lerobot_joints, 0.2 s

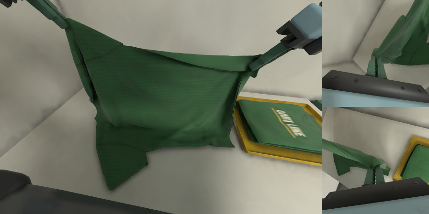R joints 123 44 -52 99 -84 101 -154, 535 -204 328, 30 36 -89, 55 -82 -15, 4. L joints 158 58 -85 95 100 -95 -35, 533 331 413, 52 -14 -84, -83 -29 -47, 3. Torso joints 355. Base. Head 9 46. Camera 211 12 458, 69 11 -72, 15 -99 0
{"right_j1.pos": 123.4, "right_j2.pos": 44.3, "right_j3.pos": -52.4, "right_j4.pos": 99.4, "right_j5.pos": -84.2, "right_j6.pos": 101.1, "right_j7.pos": -154.4, "right_grip.pos": 4, "left_j1.pos": 157.7, "left_j2.pos": 58.3, "left_j3.pos": -84.9, "left_j4.pos": 95.2, "left_j5.pos": 99.9, "left_j6.pos": -94.6, "left_j7.pos": -34.7, "left_grip.pos": 3, "t1.pos": 355.3, "forward.pos": 0.0, "left.pos": 0.0, "turn_left.pos": 0.0, "pan.pos": 8.7, "tilt.pos": 45.7}

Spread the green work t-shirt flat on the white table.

{"right_j1.pos": 122.3, "right_j2.pos": 44.3, "right_j3.pos": -52.8, "right_j4.pos": 99.6, "right_j5.pos": -85.6, "right_j6.pos": 99.8, "right_j7.pos": -154.7, "right_grip.pos": 4, "left_j1.pos": 154.5, "left_j2.pos": 58.4, "left_j3.pos": -82.6, "left_j4.pos": 95.4, "left_j5.pos": 98.3, "left_j6.pos": -94.4, "left_j7.pos": -34.9, "left_grip.pos": 4, "t1.pos": 356.2, "forward.pos": 0.0, "left.pos": 0.0, "turn_left.pos": 0.0, "pan.pos": 8.7, "tilt.pos": 45.7}
